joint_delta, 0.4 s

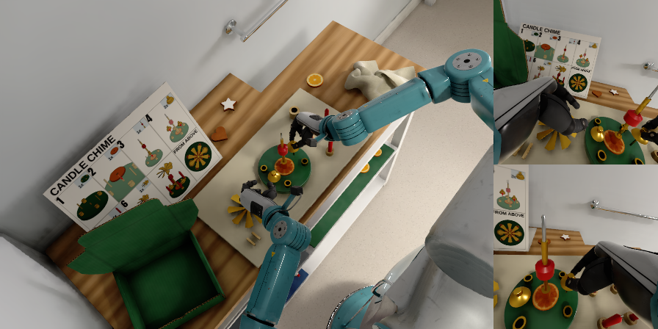R joints 74 36 -95 100 26 -61 119, 560 -105 954, 20 42 -88, 90 -43 0, 1, tips 15 36 124, 16 60 125, 7 44 66. L joints 40 31 -63 113 -4 -67 126, 523 58 983, 44 -63 -64, -82 -57 0, 14, tips 15 -26 124, 15 -67 125, 6 -43 74. Torso joints 381. Base. Camera 117 328 2027, 40 -24 -88, -69 -72 -12

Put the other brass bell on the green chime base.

R492500499497491504503499t500503499i500496499m500500500 Lt500500500i500500500m500500500 B500500500
